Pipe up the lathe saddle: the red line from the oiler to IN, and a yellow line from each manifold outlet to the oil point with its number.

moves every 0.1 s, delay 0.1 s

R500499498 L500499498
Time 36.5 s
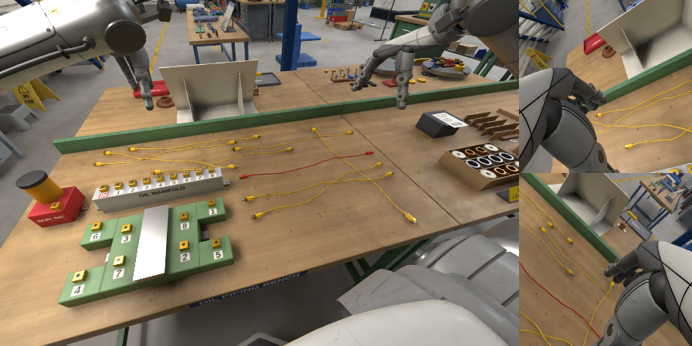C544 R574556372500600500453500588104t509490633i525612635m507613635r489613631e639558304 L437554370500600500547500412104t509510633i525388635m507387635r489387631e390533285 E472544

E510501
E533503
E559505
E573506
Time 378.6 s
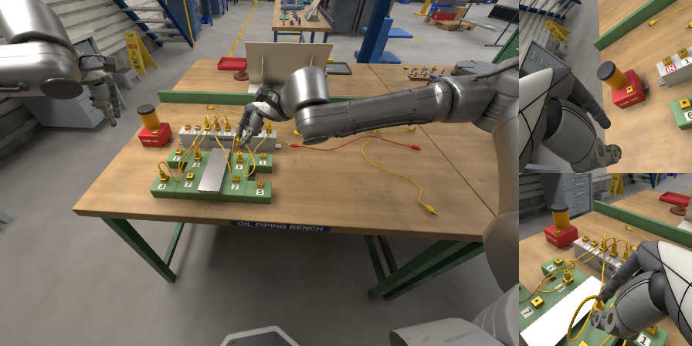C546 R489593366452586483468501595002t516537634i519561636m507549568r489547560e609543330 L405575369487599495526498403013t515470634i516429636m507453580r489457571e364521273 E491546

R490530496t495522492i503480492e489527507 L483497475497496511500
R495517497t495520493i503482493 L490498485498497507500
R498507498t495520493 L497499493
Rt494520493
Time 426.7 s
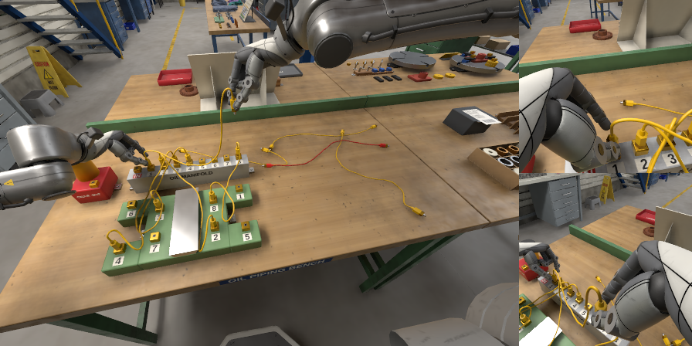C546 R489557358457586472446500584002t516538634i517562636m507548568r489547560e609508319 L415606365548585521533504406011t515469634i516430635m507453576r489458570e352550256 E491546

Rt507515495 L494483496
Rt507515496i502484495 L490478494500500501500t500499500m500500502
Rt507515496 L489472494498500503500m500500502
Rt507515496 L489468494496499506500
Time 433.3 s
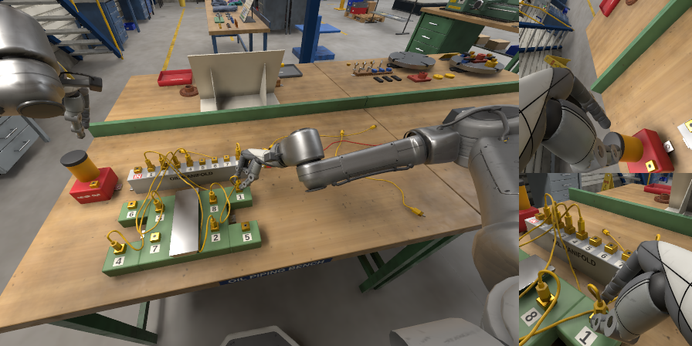C546 R488618352454585474446496584007t516534634i517565637m507548568r489547561e612560328 L394574356471595490533500406013t515470634i517429635m507453580r489457571e360524267 E491546

R510481504t500498500i499506499m499499504r500499506e505477499
R515475506500501499500i500498502m499500506r500499506e508468495
R520469508501502497500m500500506
R526468509501504494500m500500505r500499503
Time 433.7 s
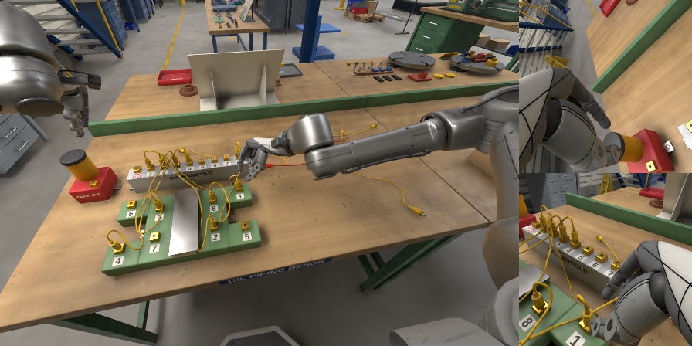C546 R493609354454585475447497585014t515530634i516574635m507547577r489544569e614551327 L394573356471595490533500406013t515470634i517429635m507453580r489457571e360524267 E491546

R529468510501505492500i500498500
R532467511502505490500
R535466513502506488500r500500501
R537466514502507487500
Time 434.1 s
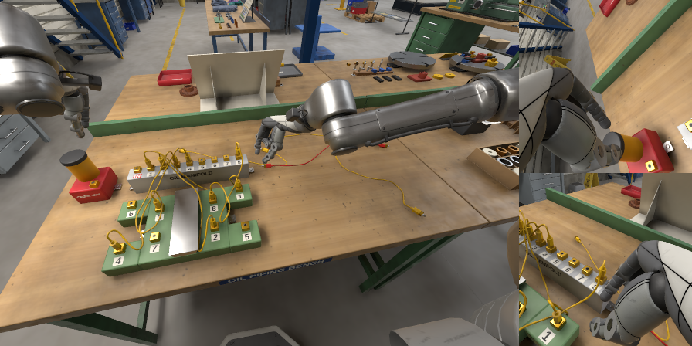C546 R506596360463591480453500588013t515530634i517571636m507547580r489544571e619532320 L394574356471595490533500406013t515470634i517429635m507453580r489457571e360524267 E491546

R538469514502508486500e504464482
R539474514503509486500e503471484
R540481515504509485500
R541485516504509484500
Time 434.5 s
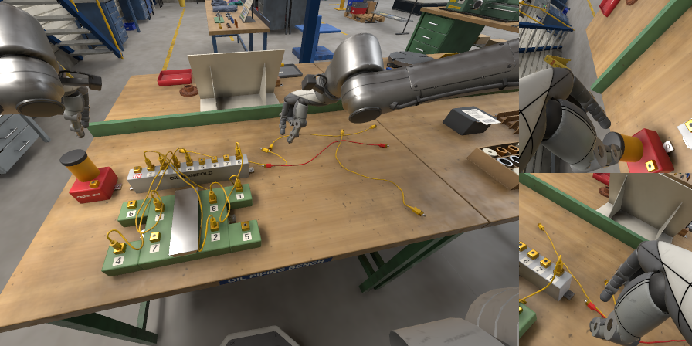C546 R524584367479597487465505594013t515530634i517571636m507547580r489544572e623517312 L394573357471595490533500406013t515470634i517429635m507453580r489457571e360524267 E491546

R541489516504510484500
R540490515504510484500
R539491514504510484500
R539491515504510484500e497492499
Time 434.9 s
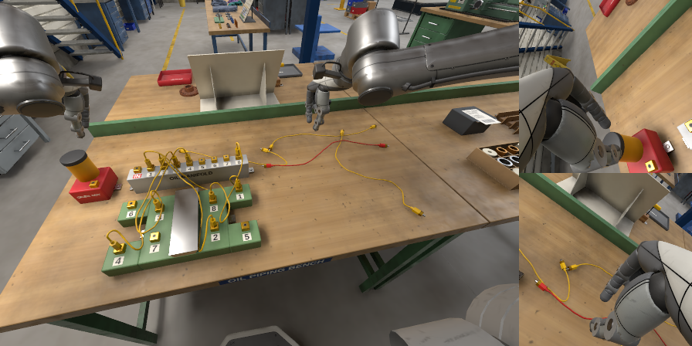C546 R542579374500600494480506598013t515530634i517571636m507547580r489544572e624513307 L394574357471595490533500406013t515470634i517429635m507453580r489457571e360524267 E491546

R539491516504510484500e496492500
R538491515504509485500e496495501
R535492514504508486500e496497502
R529494511504507488500
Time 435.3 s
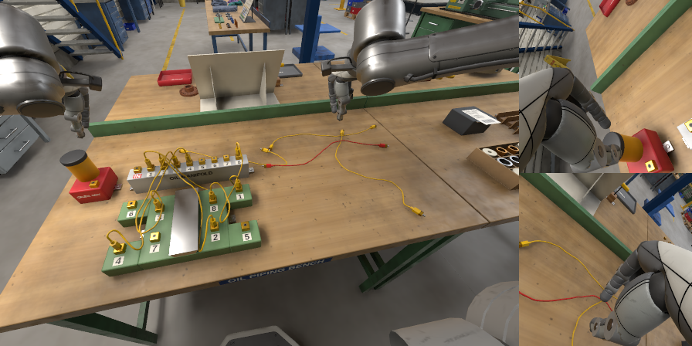C546 R559576381520598498495503600013t515530634i517571636m507547580r489544572e624510306 L394574357471595490533500406013t515470634i517429635m507453580r489457571e360524267 E491546

R520495507503505491500
R511497504502503495500
hold
hold
